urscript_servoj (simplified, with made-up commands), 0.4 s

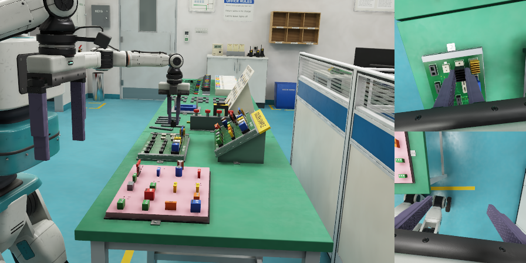R joints 111 66 -82 116 -69 110 -126, 360 -301 1061, 0 0 -100, 0 -100 0, 128. L joints 72 89 -73 59 90 -89 -111, 325 716 888, 0 0 -100, 99 15 0, 21. Torso joints 332. Base. Camera 753 -1013 1280, -18 96 -24, 98 19 3
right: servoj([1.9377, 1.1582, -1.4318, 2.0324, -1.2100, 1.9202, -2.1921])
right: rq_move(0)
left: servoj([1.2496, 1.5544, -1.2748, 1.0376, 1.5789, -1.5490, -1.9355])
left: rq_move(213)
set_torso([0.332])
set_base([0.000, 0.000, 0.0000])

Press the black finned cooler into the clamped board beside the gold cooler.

left: servoj([1.2070, 1.5523, -1.3036, 1.0340, 1.6117, -1.4849, -1.9392])
left: rq_move(255)
set_base([0.000, 0.000, -0.0001])
